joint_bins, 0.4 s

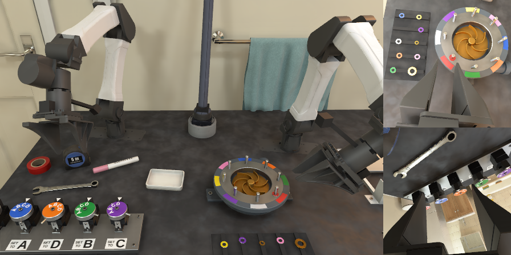R joints -12 -26 130 41 75 -1, 318 -311 118, 59 13 -80, 5 98 20, 75. L joints -19 11 108 73 47 68, 357 250 136, 9 -69 -72, -100 -5 -7, 27. Camera 868 72 555, -84 -11 -53, -13 99 1

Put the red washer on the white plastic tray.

128 128 128 128 128 128 255 129 133 127 131 125 154 93
